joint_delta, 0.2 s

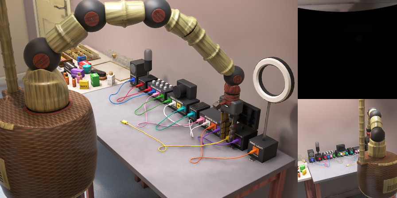R joints 28 53 26 56 0 45 -26, 678 -343 853, 0 0 -100, -4 -100 0, 25. Torso joints 328. Base. Camera -467 -1245 1697, 56 71 -43, 78 -62 0

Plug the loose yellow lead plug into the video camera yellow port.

R502475506520500499498500 B500500500
